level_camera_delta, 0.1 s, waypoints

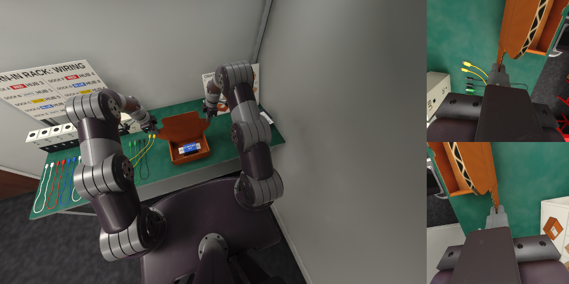R -30 671 546, -17 98 -6, -30 1 95, 2. L -321 671 454, 16 99 5, 30 0 -95, 2. Base. Camera 1654, 0 86 50, 100 0 0

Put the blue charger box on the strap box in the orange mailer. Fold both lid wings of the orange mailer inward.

R500501494500516500498 L504501495500484499499 B500500500
